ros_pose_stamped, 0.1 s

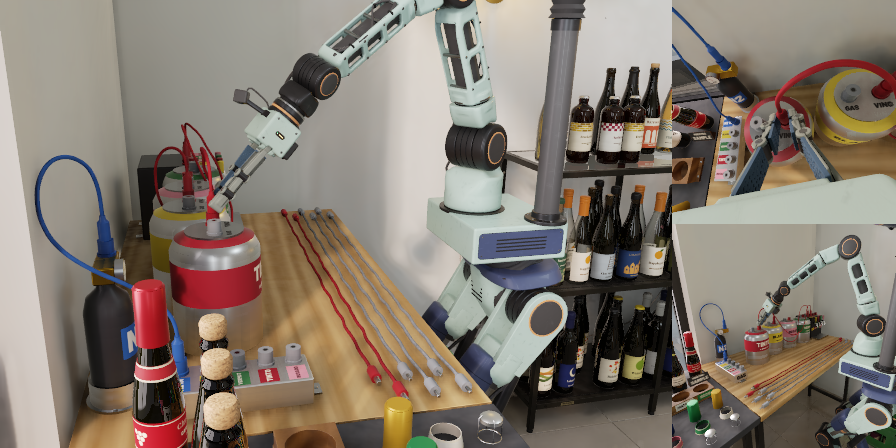R 617 201 260, 66 11 -74, 15 -99 -1, 16. Base. Camera 671 1325 551, -22 -93 -29, -97 23 0
pose: {position: {x: 0.6165, y: 0.2014, z: 0.2603}, orientation: {x: -0.931, y: -0.067, z: -0.357, w: 0.032}}
gripper: {position: 0.0162}
base: {forward: 0.0000, left: 0.0000, turn_left: 0.000}

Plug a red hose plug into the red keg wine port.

pose: {position: {x: 0.6140, y: 0.2016, z: 0.2399}, orientation: {x: -0.940, y: -0.069, z: -0.334, w: 0.025}}
gripper: {position: 0.0000}
base: {forward: 0.0000, left: 0.0001, turn_left: 0.000}
